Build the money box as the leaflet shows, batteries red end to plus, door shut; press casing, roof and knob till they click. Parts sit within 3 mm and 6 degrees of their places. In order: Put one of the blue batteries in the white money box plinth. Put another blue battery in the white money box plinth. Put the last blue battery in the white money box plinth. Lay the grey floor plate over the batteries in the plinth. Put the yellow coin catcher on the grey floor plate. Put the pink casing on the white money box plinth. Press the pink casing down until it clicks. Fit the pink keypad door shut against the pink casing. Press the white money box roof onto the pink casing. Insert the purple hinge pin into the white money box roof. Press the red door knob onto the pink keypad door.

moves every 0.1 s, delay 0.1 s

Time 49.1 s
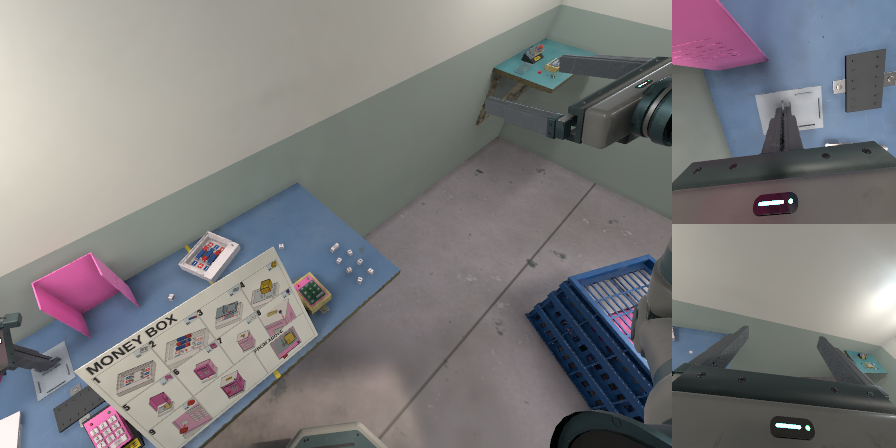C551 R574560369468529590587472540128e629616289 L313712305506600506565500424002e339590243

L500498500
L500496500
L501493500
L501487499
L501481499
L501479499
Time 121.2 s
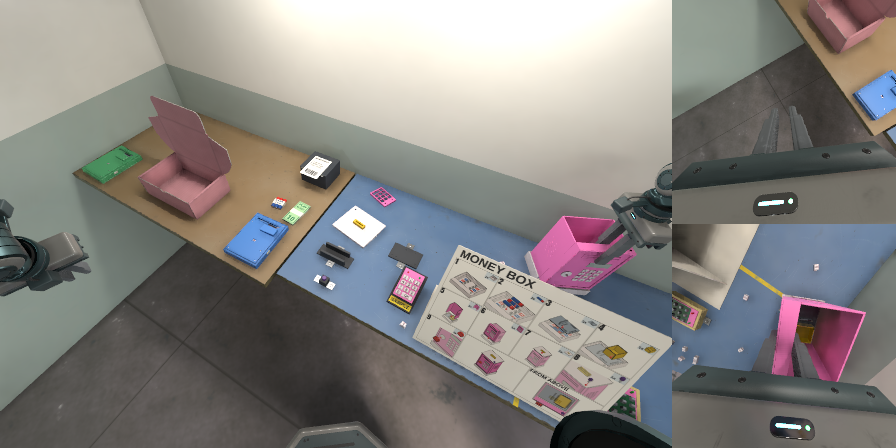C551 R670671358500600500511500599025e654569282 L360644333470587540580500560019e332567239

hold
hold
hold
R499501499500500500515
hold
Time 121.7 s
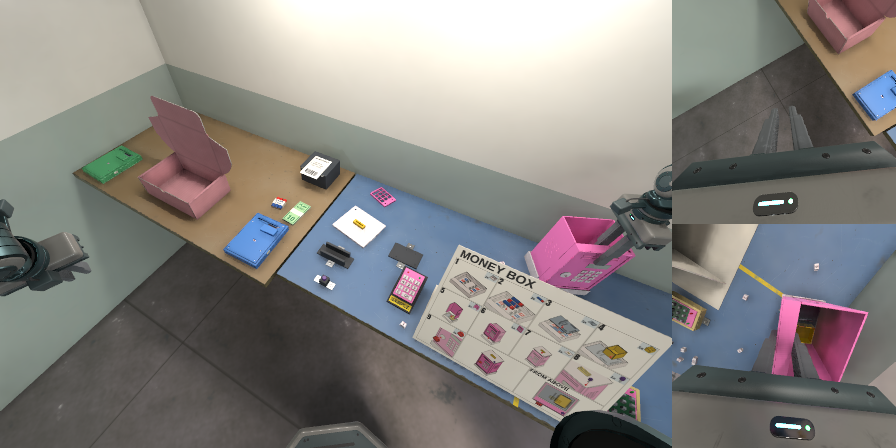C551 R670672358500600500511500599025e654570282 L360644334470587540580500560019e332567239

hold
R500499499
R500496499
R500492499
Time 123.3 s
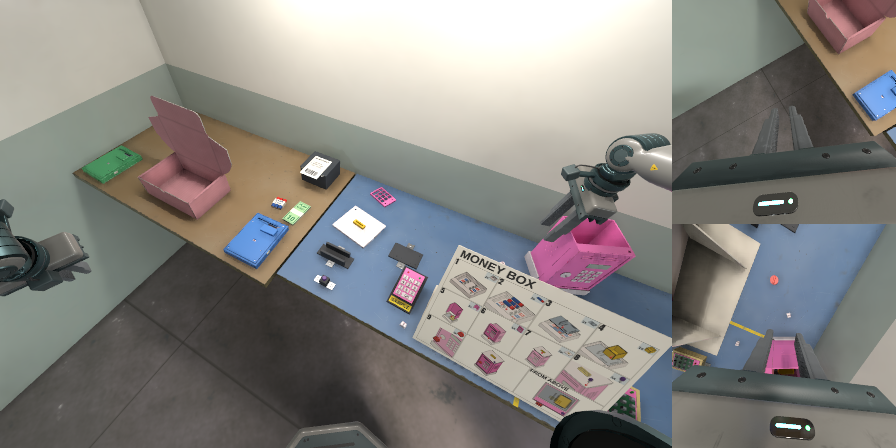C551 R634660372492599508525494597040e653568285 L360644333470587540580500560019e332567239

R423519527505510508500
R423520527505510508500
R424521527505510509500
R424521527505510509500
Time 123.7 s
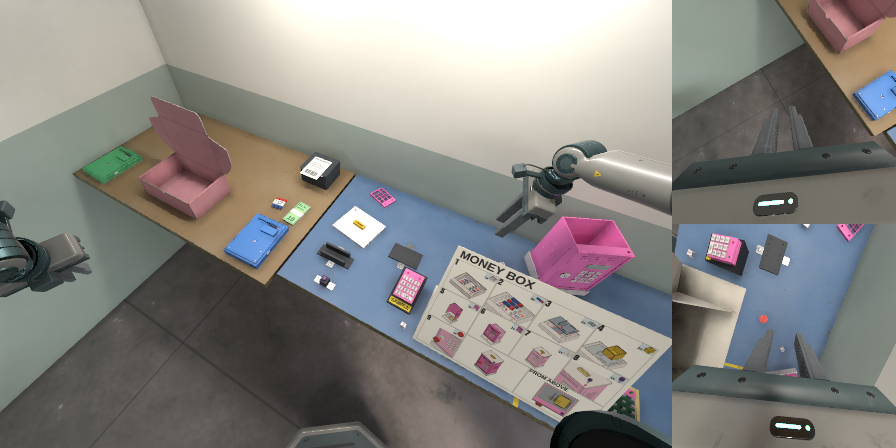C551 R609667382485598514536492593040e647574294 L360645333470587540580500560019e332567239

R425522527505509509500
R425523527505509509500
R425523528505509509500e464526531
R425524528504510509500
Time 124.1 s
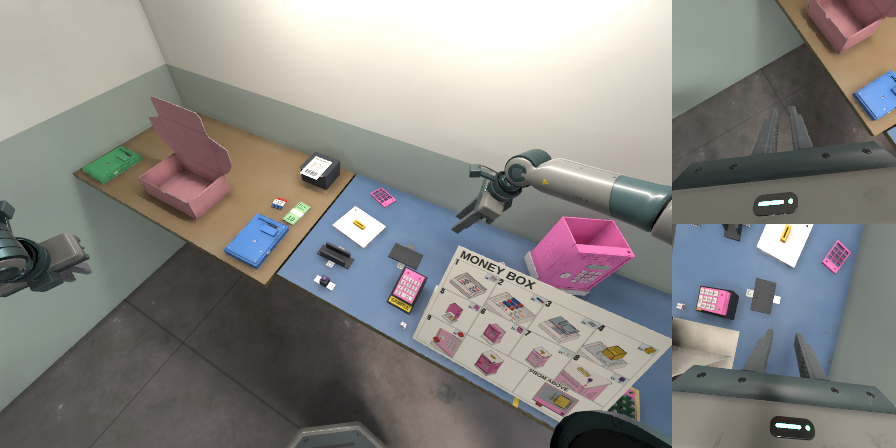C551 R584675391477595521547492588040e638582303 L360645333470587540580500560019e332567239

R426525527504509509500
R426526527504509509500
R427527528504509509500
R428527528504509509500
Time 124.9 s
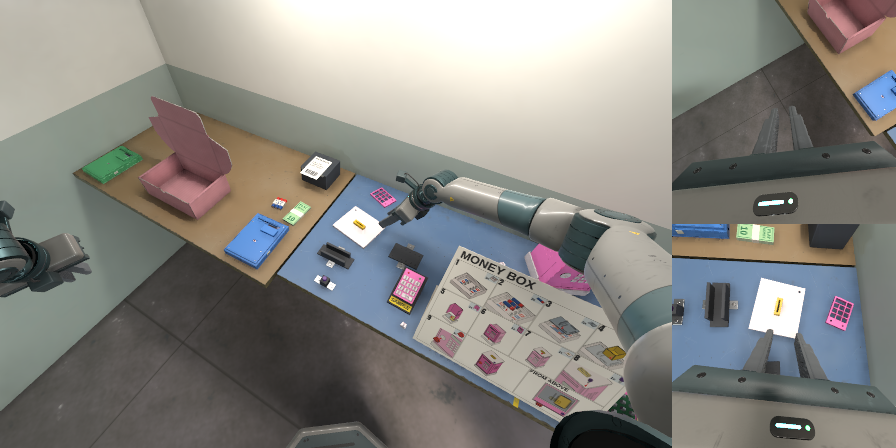C551 R537694410464587534565498576040e608602320 L360645333470587540580500560019e333567238

R457527521502505505500
R471522514
R484514508
R493507504
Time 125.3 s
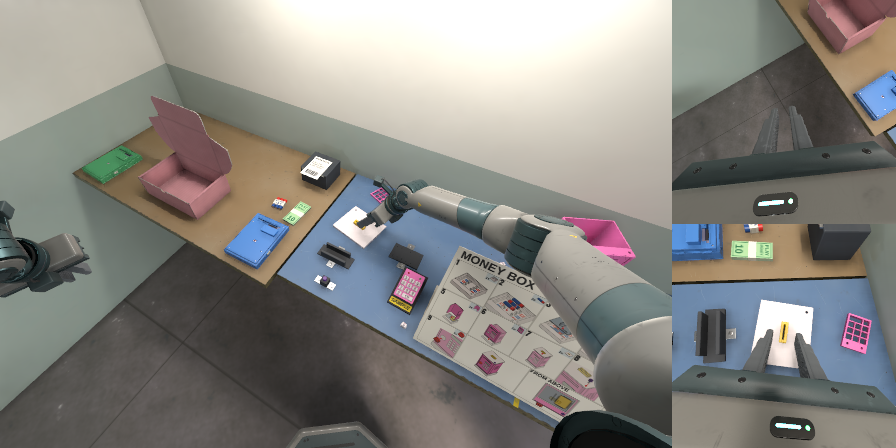C551 R523703417461584537569500573040e590610324 L361645333470587540580500560019e333567238

hold
R501500500
hold
hold
hold
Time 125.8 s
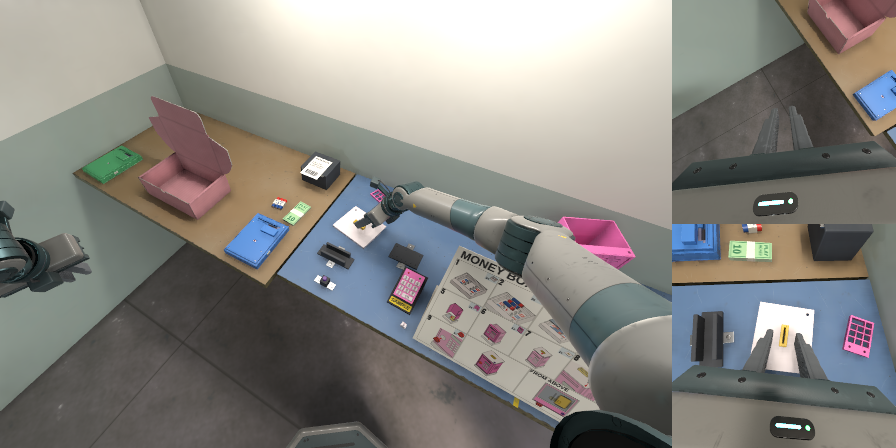C551 R522704418461584537569500573040e586611325 L360645333470587540580500560019e333567238

hold
hold
hold
R503499499
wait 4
R499502500
R497506502
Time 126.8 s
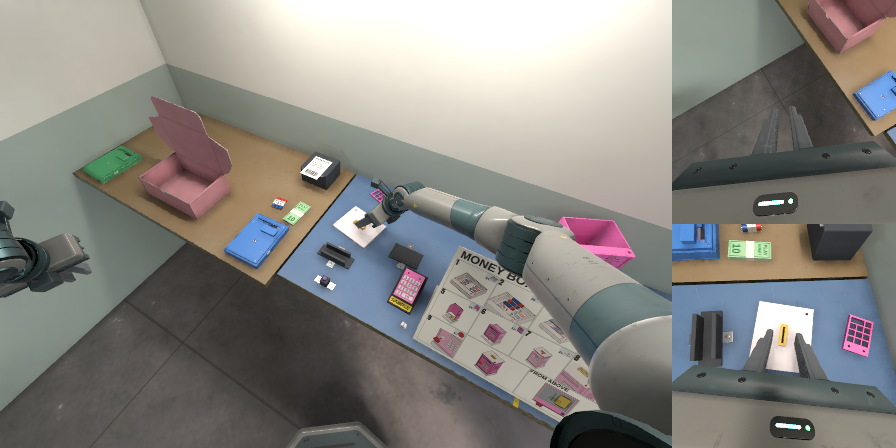C551 R522704418461584537569500573040e586611325 L360645333470587540580500560019e333567238

R494512505
R493514506
R494513505
R496509503
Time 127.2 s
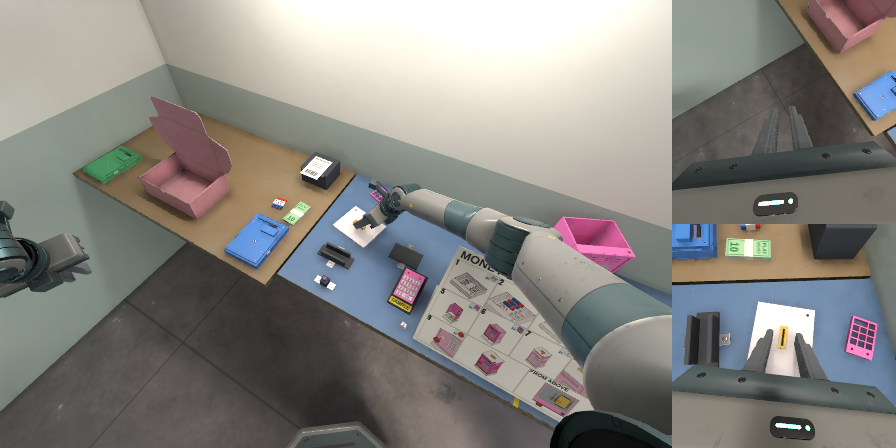C551 R520708419461584537569500573040e580613325 L360645333470587540580500560019e333567238

hold
hold
hold
R500499498500500501468
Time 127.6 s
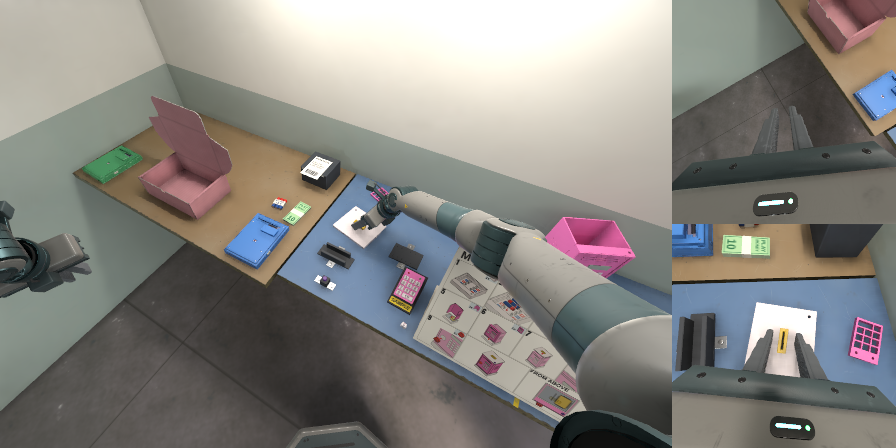C551 R519710421461584537569500573040e576614325 L361645333470587540580500560019e333567238

hold
hold
hold
hold
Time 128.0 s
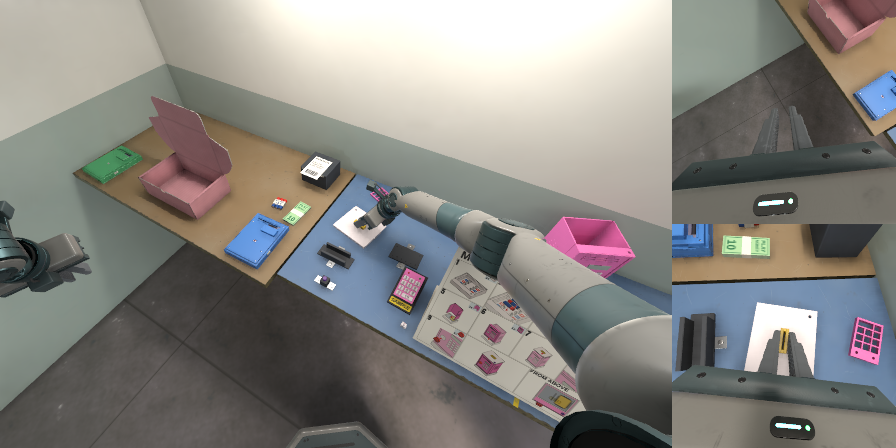C551 R519710421460584537569500573015e575614326 L361645333470587540580500560019e333567238

R501497499
R501493499
R501486499
R501480499
R502478498
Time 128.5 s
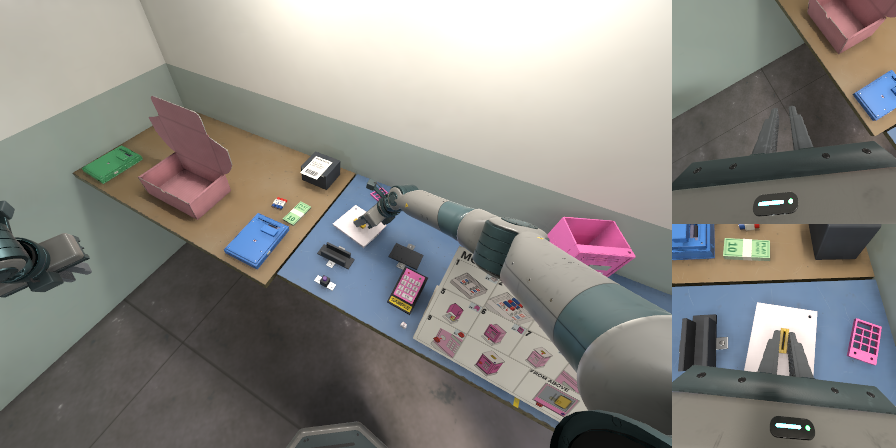C551 R519708421460584537569500573015e577613325 L361645333470587540580500560019e333567238

R501481498
R501487498
hold
hold
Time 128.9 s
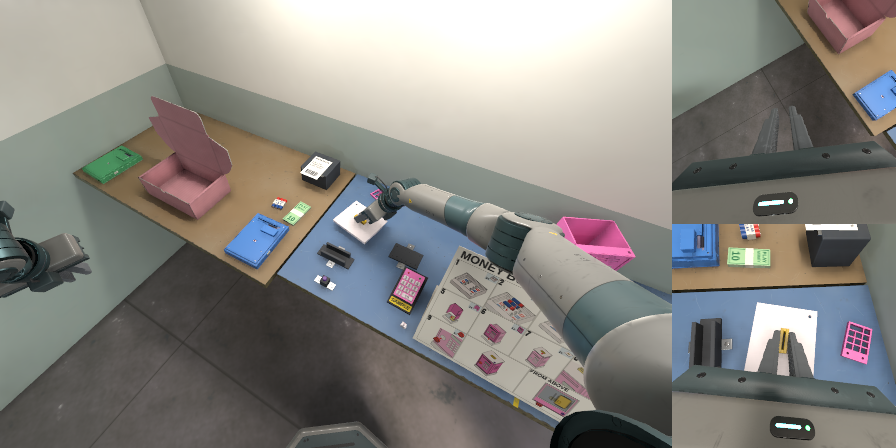C551 R519703421460584537569500573015e582611326 L360645333470587540580500560019e333567238

hold
R501498499
hold
R502495499
R503490498501501500500
R509480497501505500500
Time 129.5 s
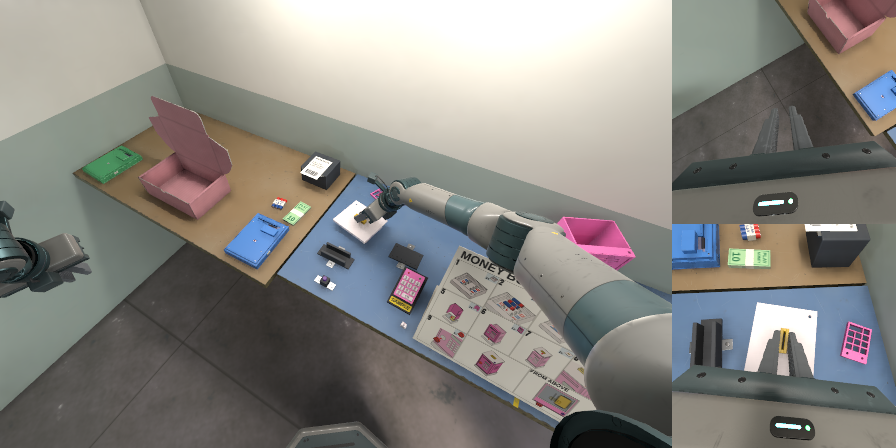C551 R519702421460584537569500573015e582610326 L360645333470587540580500560019e333567238

R516468494500510500500
R527457492500517500500
R539449488499523500500
R550447486500529500500e554486483
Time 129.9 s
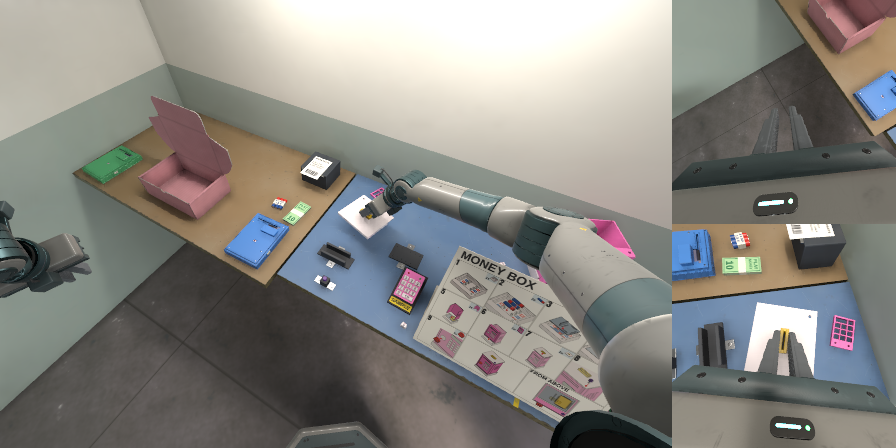C551 R525693419466584542577499563015e592606325 L361645333470587540580500560019e333567238

R559449484500534501500e551490479
R565454482500537501500
R569458481500538501500
R572463479500538500500
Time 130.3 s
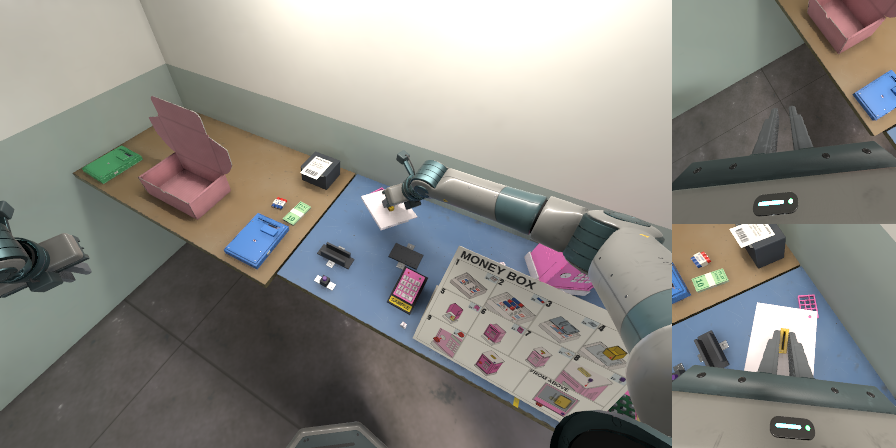C551 R543676414483584552595500531015e610602319 L360645333470587540580500560019e333567238

R574466478500538500500
R576469477499538500500
R577472475499538500500e527488484
R577474474499538500500
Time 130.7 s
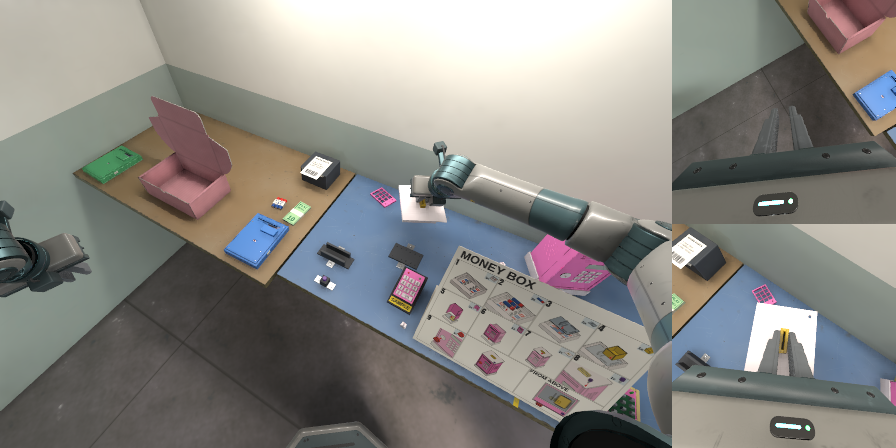C551 R567665407506584554599500489015e622599311 L360645333470587540580500560019e333567238

R577476473499538500500
R577477472499538500500
R578479471499538499500
R578481470499538499500
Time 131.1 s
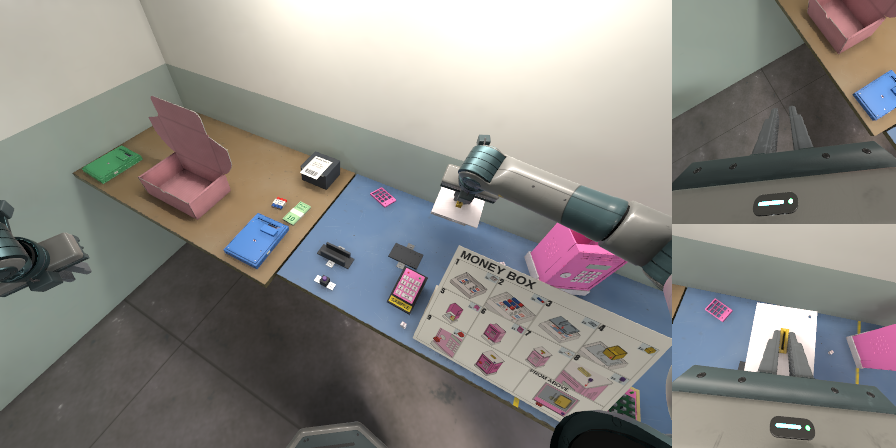C551 R591657399527584547586501449015e630595306 L360644333470587540580500560019e332567238

R578482470499538499500
R578484469499539500500
R577486469499539500500e514487490
R577488468499538500500
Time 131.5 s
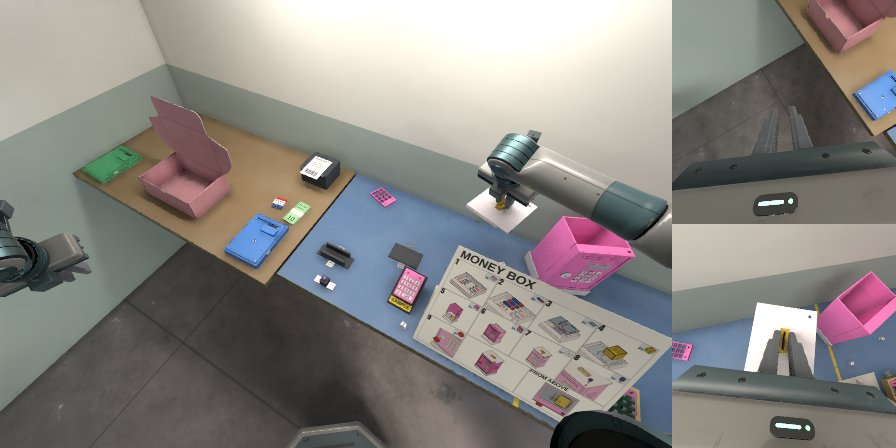C551 R617651390544584531557500418015e637591300 L360644333470587540580500560019e332567239

R576490468499538500500
R575493469499537500500
R573498469500535500500
R567504471500530499500
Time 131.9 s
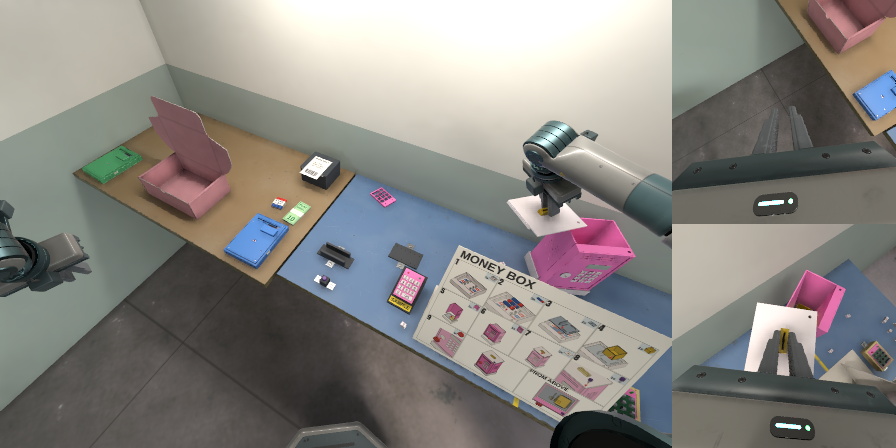C551 R641649380553584509518500402015e641587296 L360644333470587540580500560019e332567239

R558509475500524499500
R544511481500517499500
R529511487500510500500
R517508492
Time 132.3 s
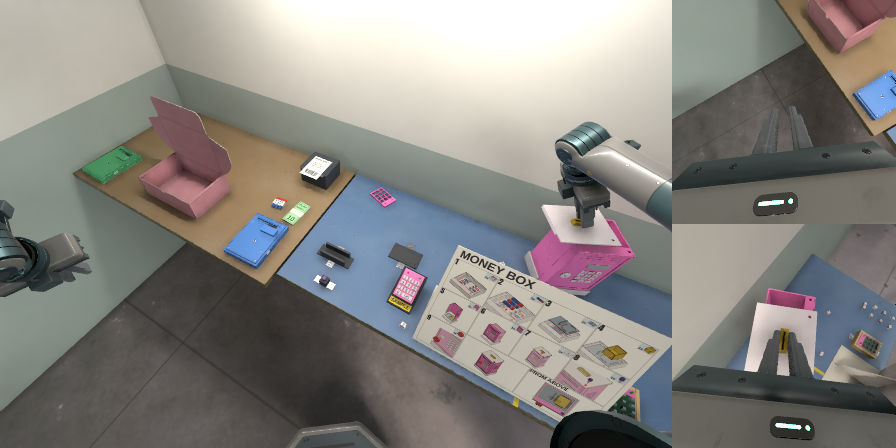C551 R659652372554584495491499400015e643586293 L360644333470587540580500560019e332567239

hold
R503501498
hold
hold
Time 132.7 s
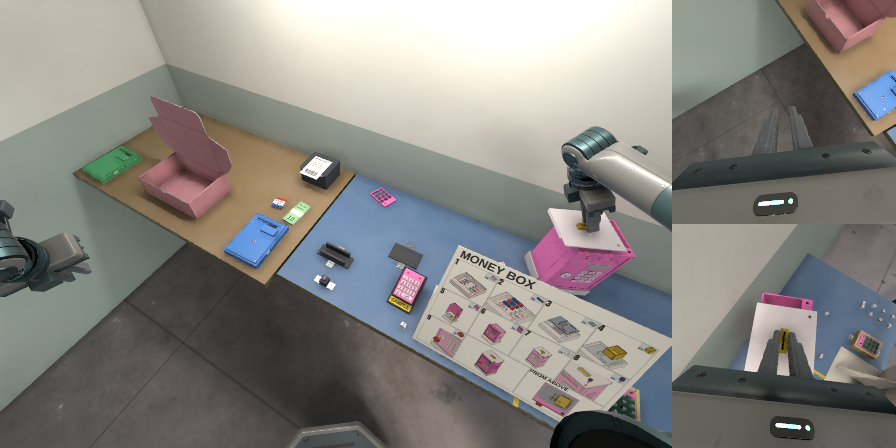C551 R662654371553584493489499401015e644586292 L360644333470587540580500560019e332567239

hold
hold
hold
R498499499
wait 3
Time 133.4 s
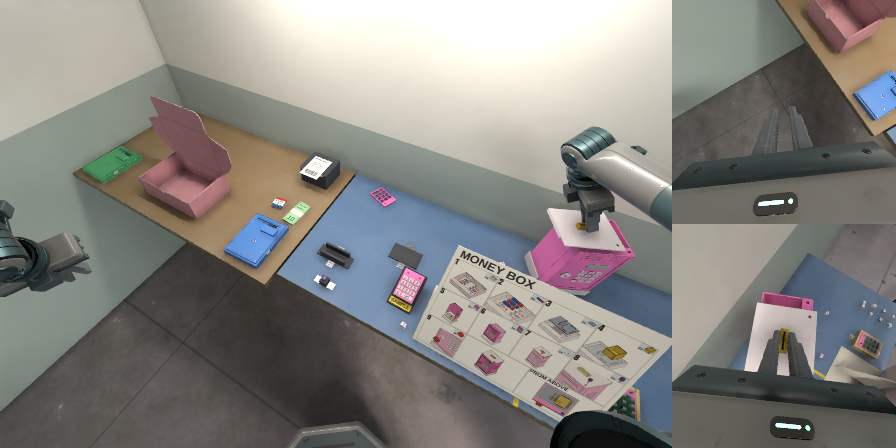C551 R662654371553584494489500401015e644587292 L360644333470587540580500560019e332567239

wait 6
R503499499
R507499499
R513500498500500501500
R518500498500500502500
R523501498501500503500
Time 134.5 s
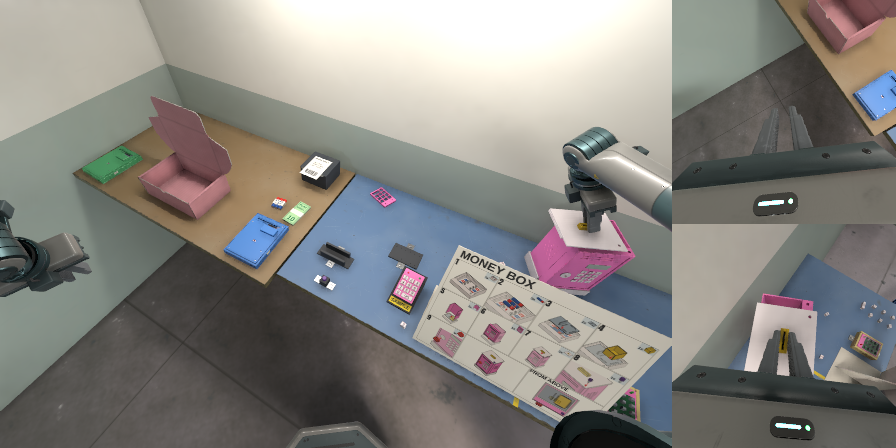C551 R664654371553584493489499401015e644586292 L360644333470587540580500560019e332567239

R524501498501500503500
R522503498501500503500
R517504498
R511504498
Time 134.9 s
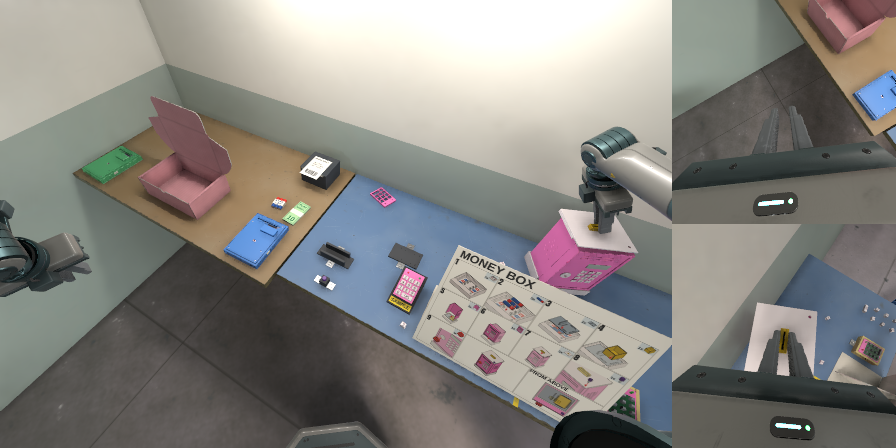C551 R671655371550586494488499401015e646585291 L360644333470587540580500560019e332567239

R505504498
R501503498
R498502497
R497500497
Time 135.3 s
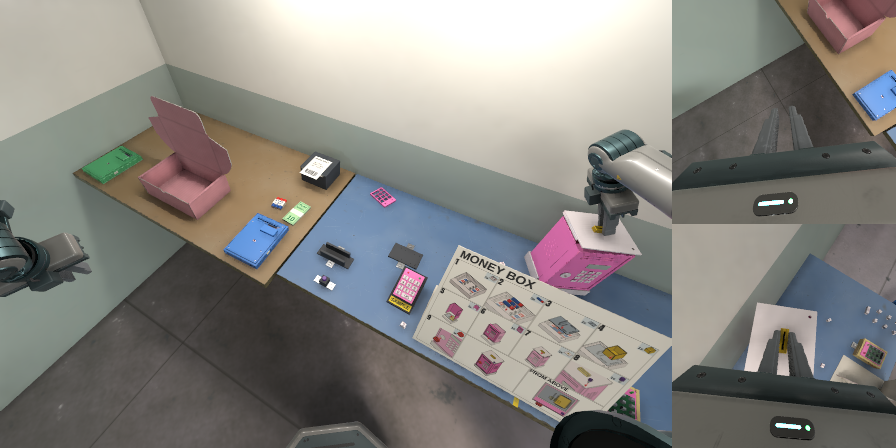C551 R674657370550587494489500401015e646585290 L360644333470587540580500560019e332567239

R496500497
R497501497500500498500
R497502498500500497500
R498503499500500496500
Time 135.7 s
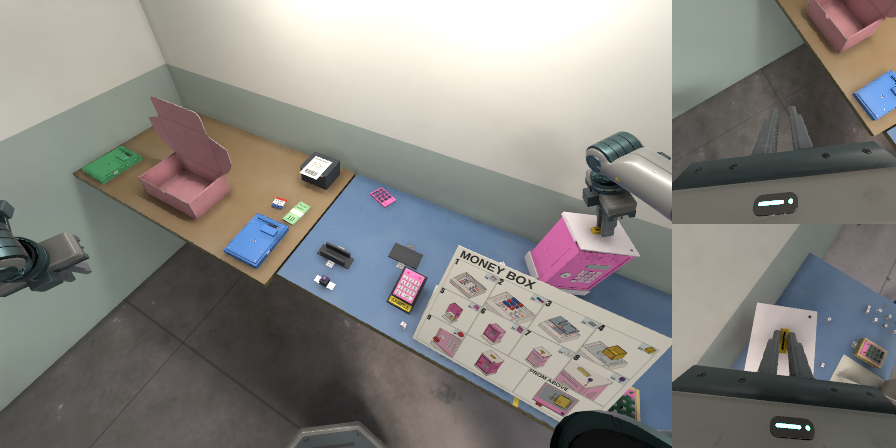C551 R673657370550586494489500401015e646585290 L360644333470587540580500560019e332567239

R499502499500500496500
hold
R500501499
R500500499
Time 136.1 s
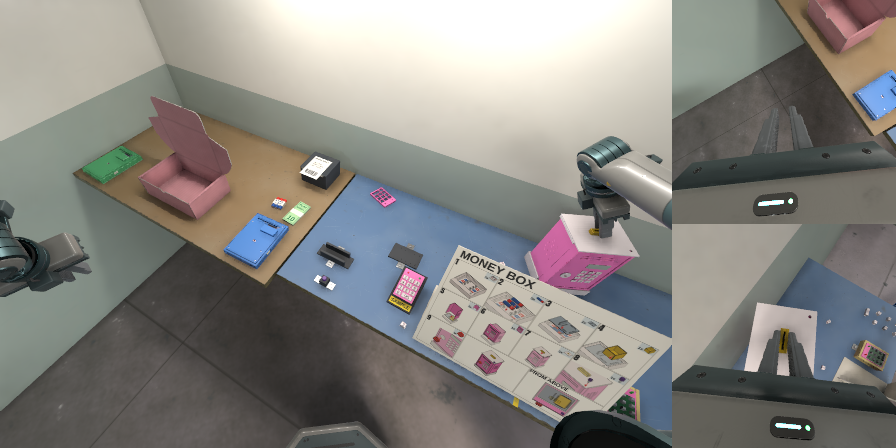C551 R673658370554584494489500401015e645587290 L360644333470587540580500560019e332567239

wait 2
R500502499
R500504499
R501507499
R501510499
R501513499
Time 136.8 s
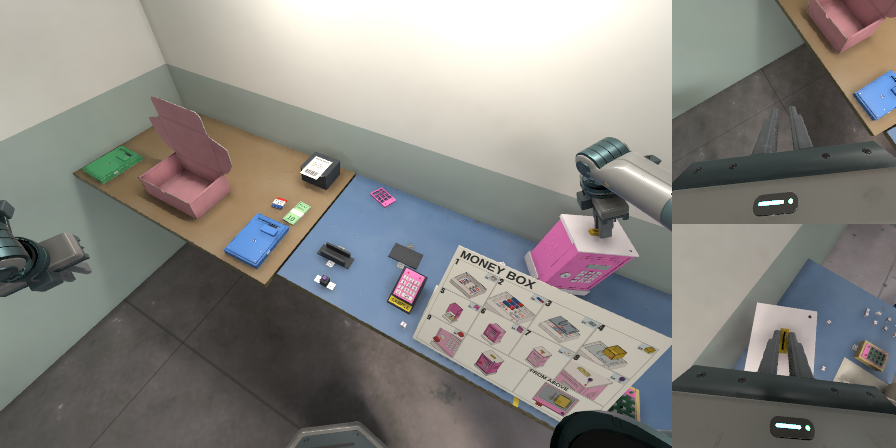C551 R673658370555584494489500401015e645587291 L360645334470587540580500560019e333567239

R502515499
R501515499
hold
hold
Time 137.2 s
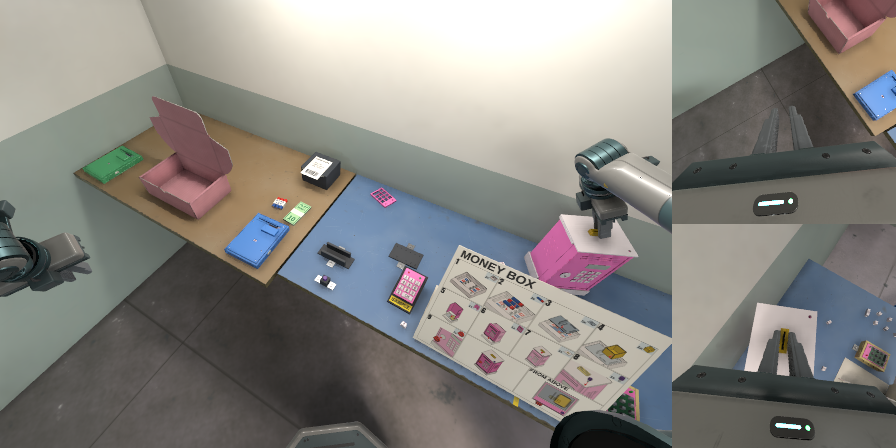C551 R674659371555583494489501401015e646588292 L361645334471587540580500560019e333568240

hold
hold
R501508499499500501500
R501501499500500500515
R501500499
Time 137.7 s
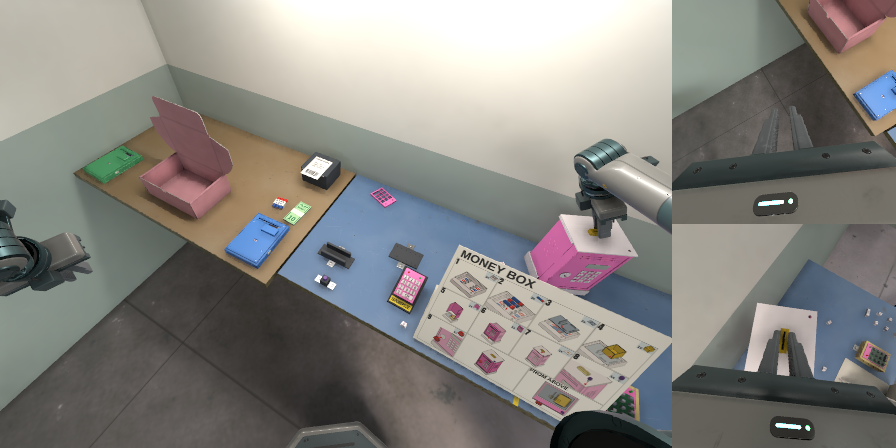C551 R674659371555583494489501401015e646588292 L361645334470587540580500560019e334568240

hold
hold
R501498496
R500495497
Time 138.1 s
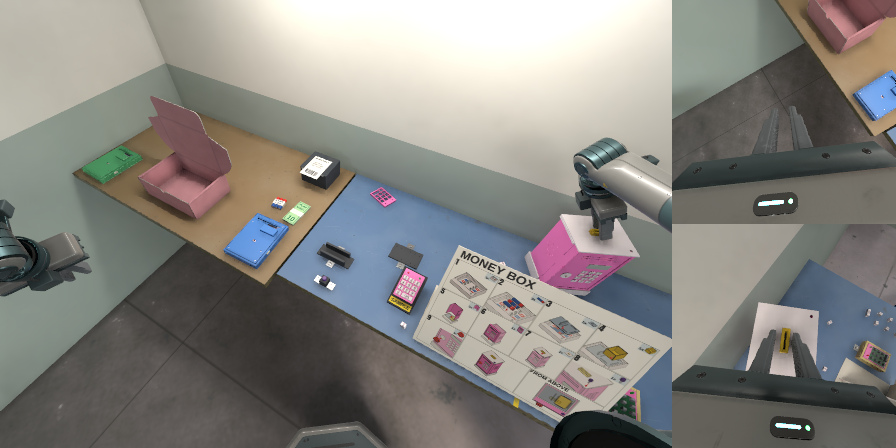C551 R673659370555583494489501401030e645587290 L360644333470587540580500560019e332567238

R498490498
R491483499499499500500
R481478499498497501500
R464478498495491504500
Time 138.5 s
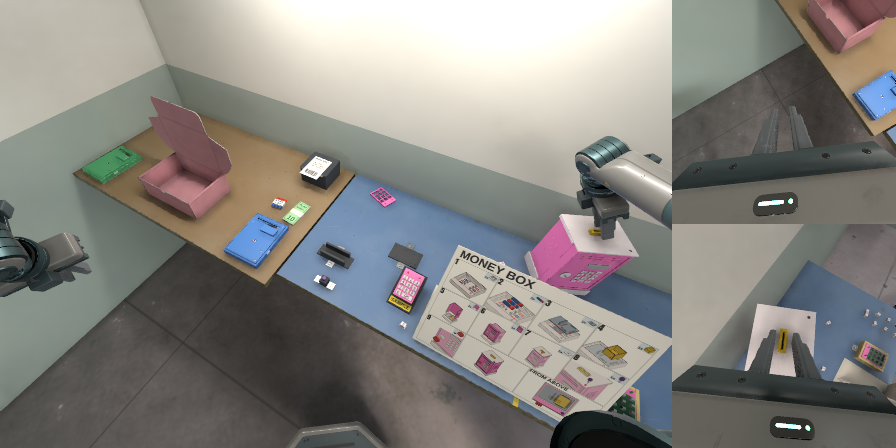C551 R672657370555583494489501401030e645586290 L360644333470587540580500560019e332567239

R449482497491484507500
R435490496487476511500
R426499496484469514500
R420507496482464516500
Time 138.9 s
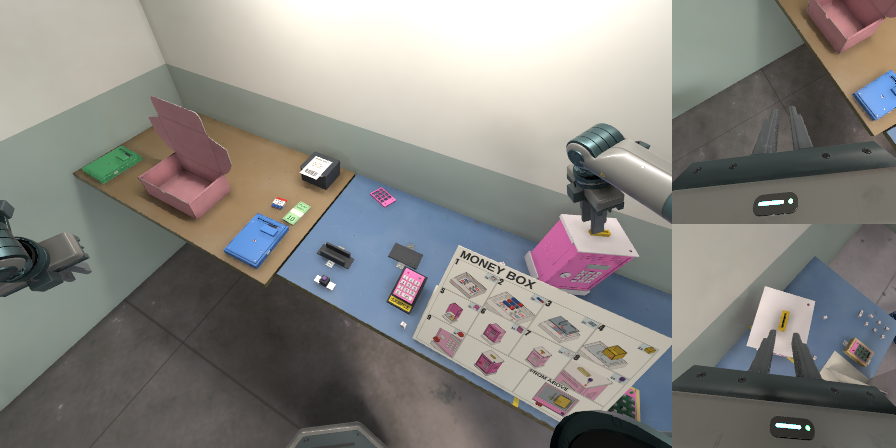C551 R658651370551586495504492400030e646584291 L360644333470587540580500560019e332567239

R418513495482461516500
R417516495483460517500
R417518495485459517503
R417519496487458517500
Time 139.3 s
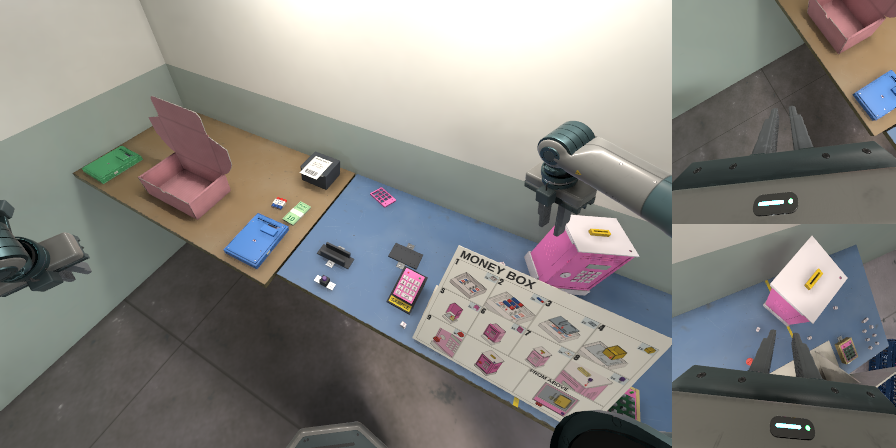C551 R632654369537593496546478414030e643587294 L360644333470587540580500560019e332567239

R417520496489457517500
R418520496491457517500
R418520495493457517500
R419521495495457517500
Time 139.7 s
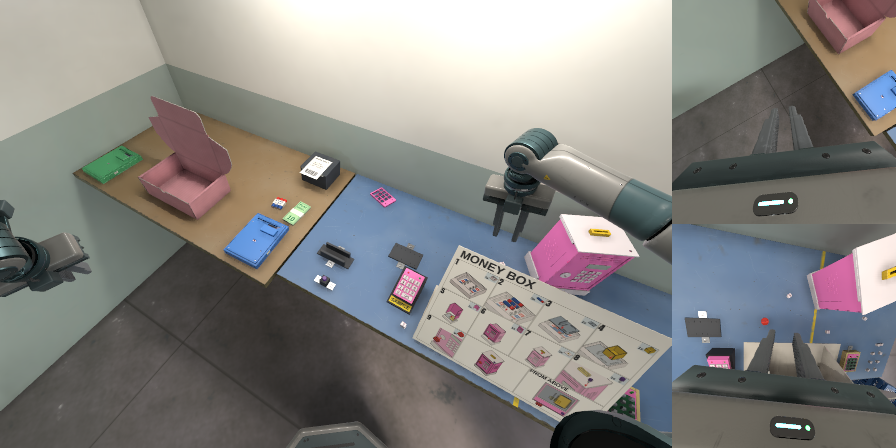C551 R605660368521598497584481449033e638591298 L360644333470587540580500560019e332567239

R419521495497456517503e480515514
R420522496499456517500
R419522496501456517500
R419522496503456517500
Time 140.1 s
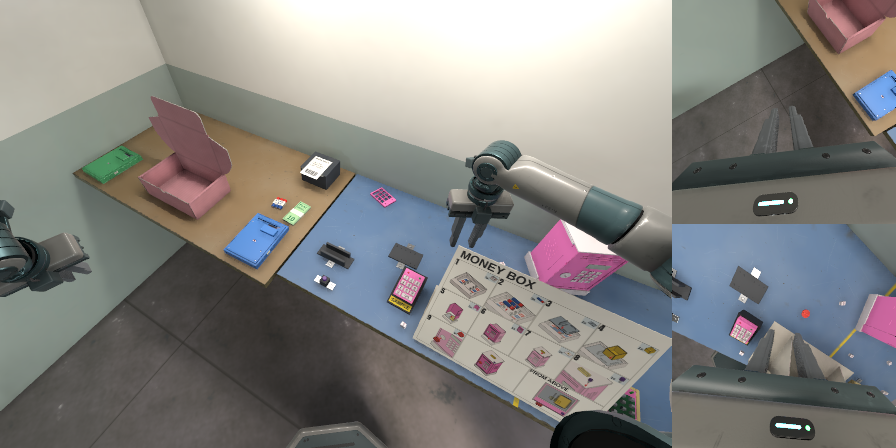C551 R579668367504600498600496496036e632597303 L360645333470587540580500560019e332567239

R420523496505457517500
R421524496507457516500
R421524496508457516503
R421524496510457516500
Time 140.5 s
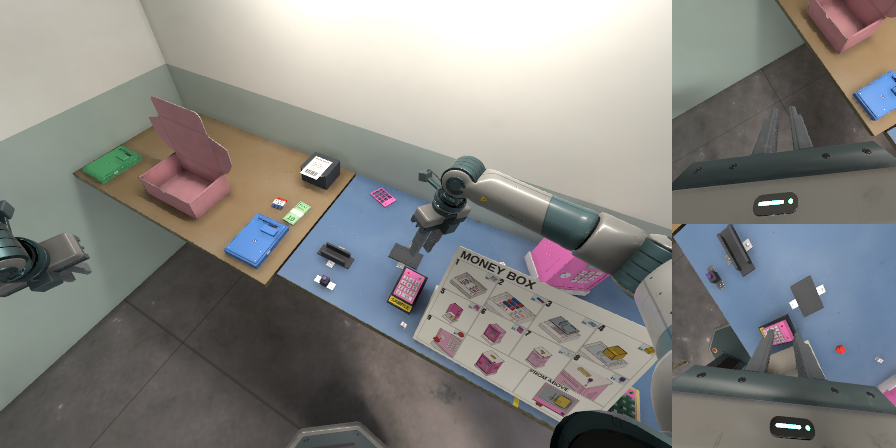C551 R553675366486599499589513545036e623603307 L360645333470587540580500560019e333567239

R422525496512458516500
R423526496515458516500
R423527496516459516500
R425529496517461515500
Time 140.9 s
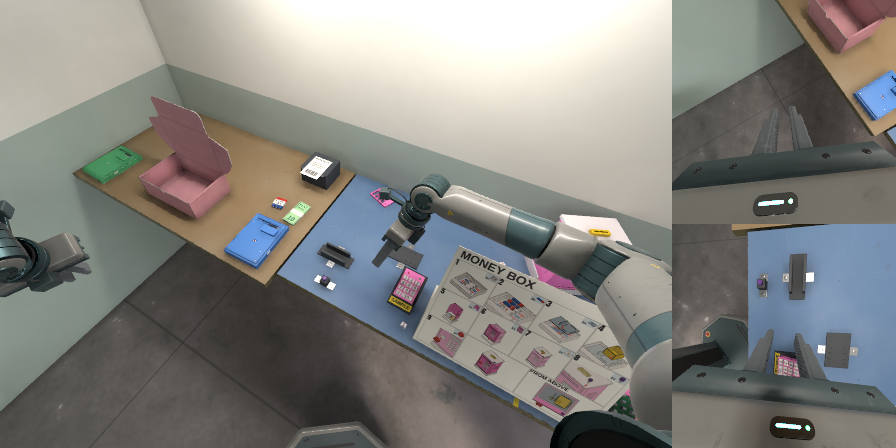C551 R527684365469595500554518582039e613611310 L360645333470587540580500560019e333567239

R427531497517465514500
R436531497515472511500
R446529498512479509500
R462523498508487506500
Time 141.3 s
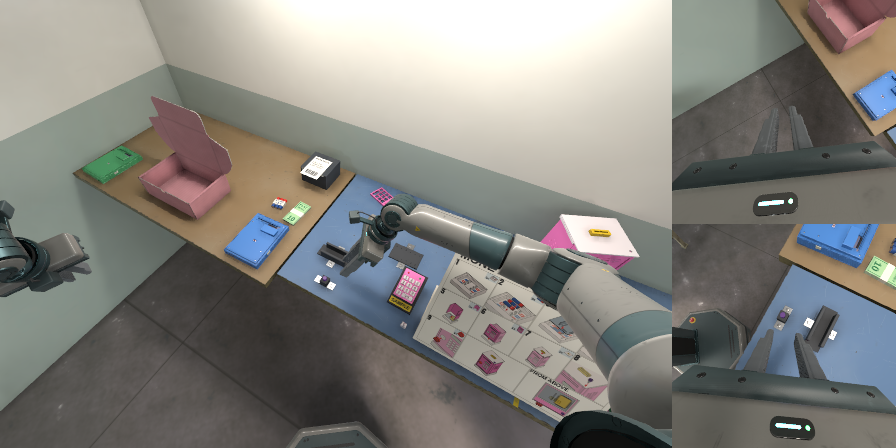C551 R503694364454589500514507599039e599619312 L360645333470587540580500560019e333567239

R476516499505493503500
R488509499
hold
hold
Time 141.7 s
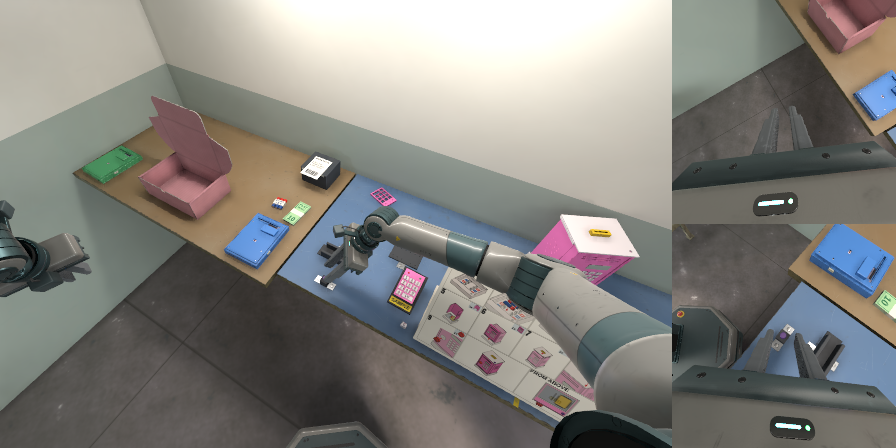C551 R492700364450587500501500600039e592623312 L361645333470587540580500560019e333567239

hold
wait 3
R503499499
hold
hold
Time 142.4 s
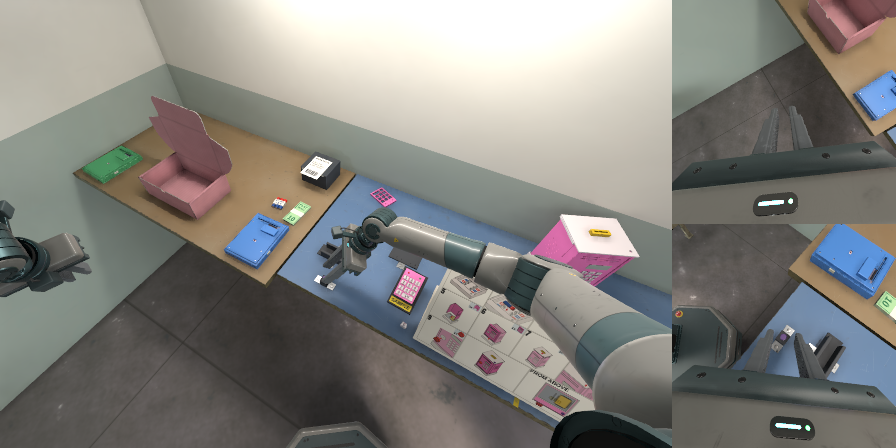C551 R492701364450587501502500600039e591624312 L361645333470587540580500560019e333567239

hold
hold
R499503500
R497507499
R494512499
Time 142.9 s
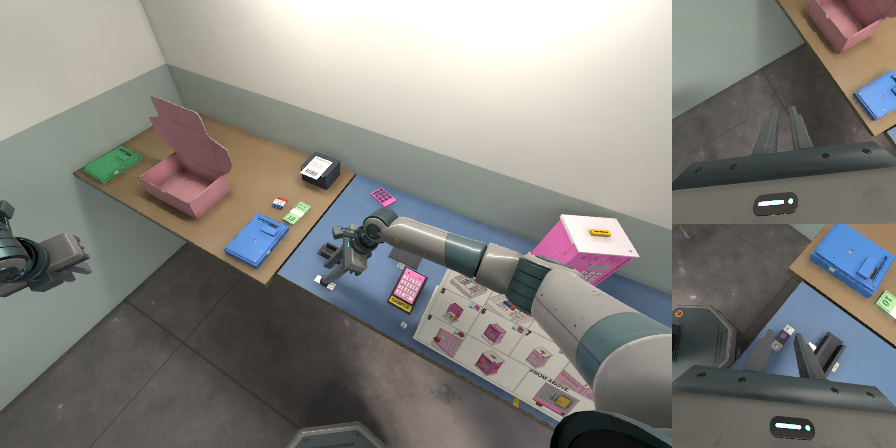C551 R492701364450587501502500600039e591624312 L360645333470587540580500560019e333567239

R492515499
R493513499
R495509499500500500467
R498504499
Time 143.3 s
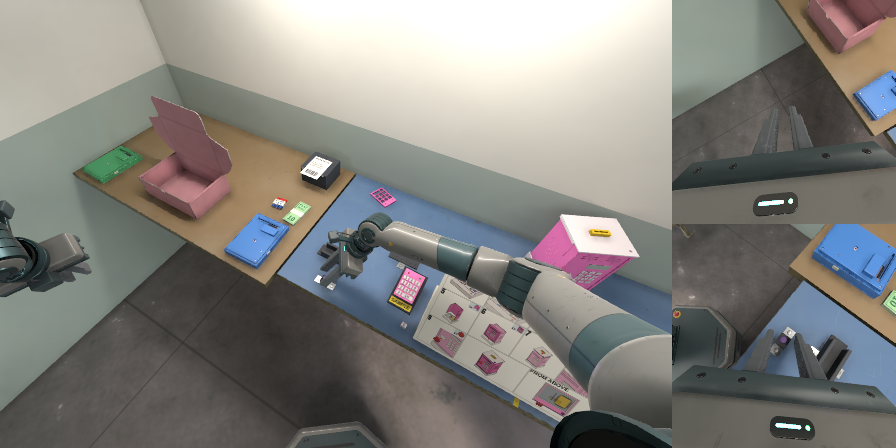C551 R489706364450587500501500600039e588625312 L361645333470587540580500560019e333567239

hold
hold
hold
R501498499
R501495499
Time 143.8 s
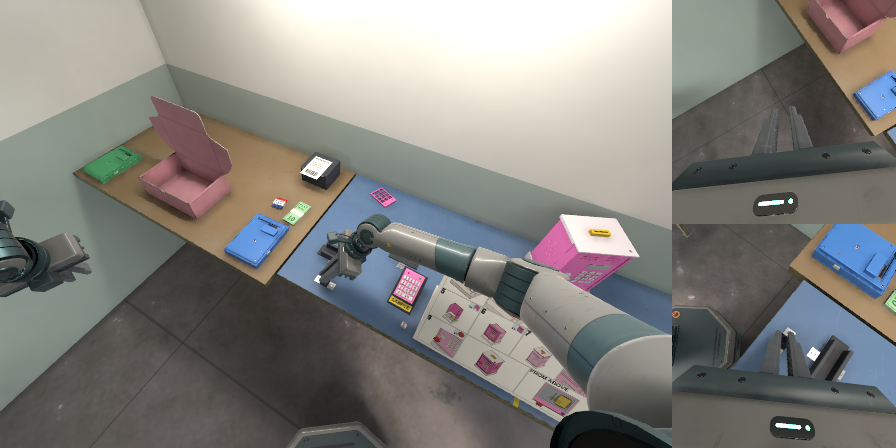C551 R489707364450587501502500600011e587626312 L361645333470587540580500560019e333567239

R501489499
R501482500
R501470499
R501458499500500501500
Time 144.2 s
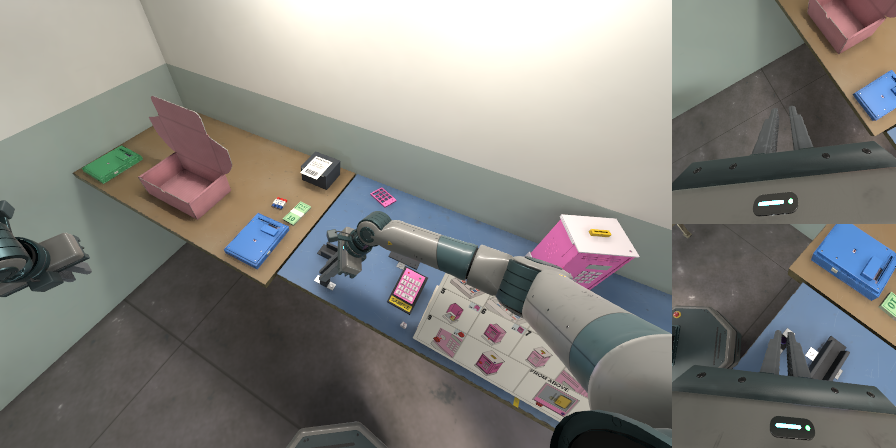C551 R489703364450587501502500600011e588625312 L361645333470587540580500560019e333567239

R501444499
R501434499
R501427499
R501422499
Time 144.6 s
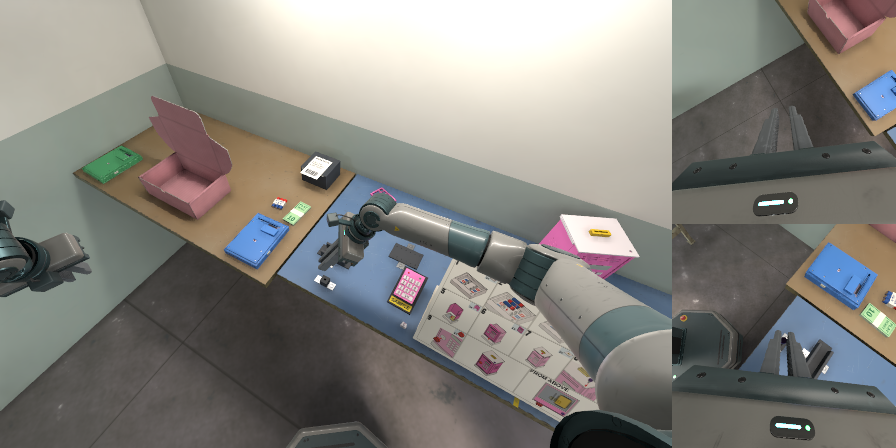C551 R489686364450586501502500600011e593620315 L361645333470587540580500560019e333567239

R501421499
R501420499
R501421498
R501423499500499500500
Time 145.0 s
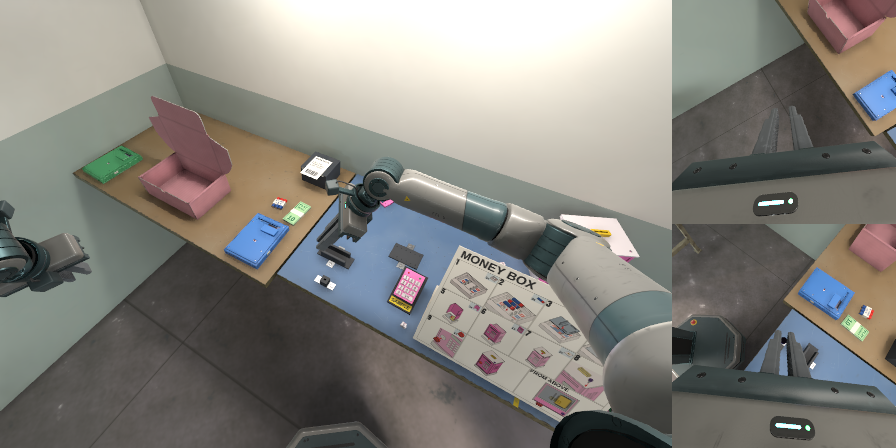C551 R489660364450586501502500600011e597610321 L360645333470587540580500560019e333567239

R501431498
R501441499
R501457499
R501471499
